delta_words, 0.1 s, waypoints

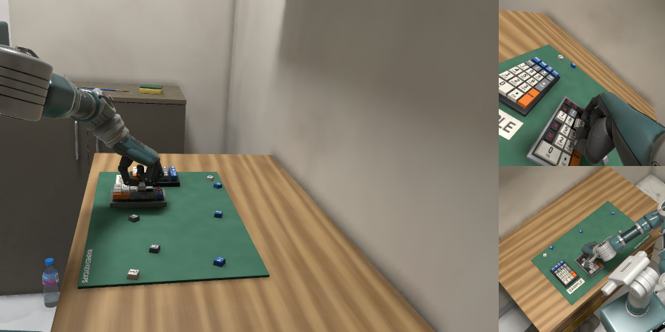R -225 418 1015, 0 100 1, 97 0 24, 4, tips 18 33 106, 18 60 108, 7 44 64, -10 42 58, -21 41 52. Base. Camera 463, 3 32 95, 100 -9 0

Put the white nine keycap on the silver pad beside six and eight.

R down 9 away 1 cw 3 close 4t501504499i500496498m500500500r500500500l501499500 B500500500
